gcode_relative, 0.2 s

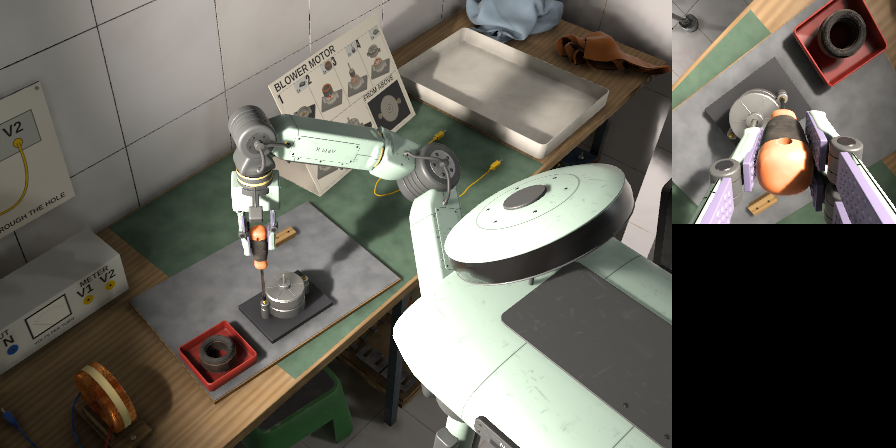R 629 112 1101, -2 4 -100, 59 80 2, 31. Base. Camera -247 676 2148, 54 -47 -70, -65 -76 0

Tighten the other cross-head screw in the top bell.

G91 G1 X0.6 Y-0.2 Z-0.3 A0.0 B0.1 C24.0 S0.0
